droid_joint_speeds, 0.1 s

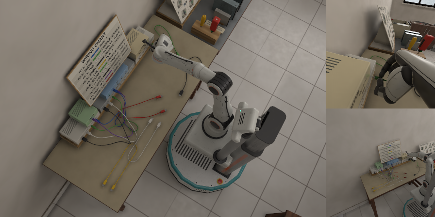R joints 9 10 109 -67 53 114, 656 -216 62, 44 -3 -90, -8 -100 0, 0, tips 25 53 154, 26 78 157, 9 64 89, -15 61 79, -31 60 72. Torso joints 375. Base. Camera 127 744 1973, 13 -31 -94, -85 -52 6

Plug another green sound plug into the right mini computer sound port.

[0.01, 0.02, -0.03, 0.00, 0.00, -0.01, 1.00, 0.001, 0.040, -0.021, 0.004, -0.030, -0.031, 0.000, 0.000, 0.000, 0.000, 0.000, 0.000, 0.003, -0.010, 0.011, 0.000, 0.000, 0.000, 0.00]
